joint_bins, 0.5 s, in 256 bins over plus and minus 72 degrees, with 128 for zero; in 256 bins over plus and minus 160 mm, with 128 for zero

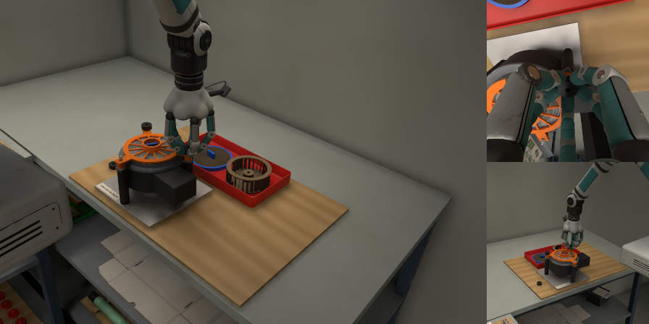R joints -8 40 105 0 35 167, 577 74 150, -1 0 -100, -94 -35 0, 19, tips 0 -18 145, 17 -5 145, 11 14 146, -10 14 146, -17 -6 146. Torso joints 849. Base. Camera -59 -485 652, 71 46 -53, 58 -81 7

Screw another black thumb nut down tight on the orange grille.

128 128 128 128 128 116 37 128 121 132 139 125 134 136 137 134 122 137 134 116 124 134 128 128 128 128
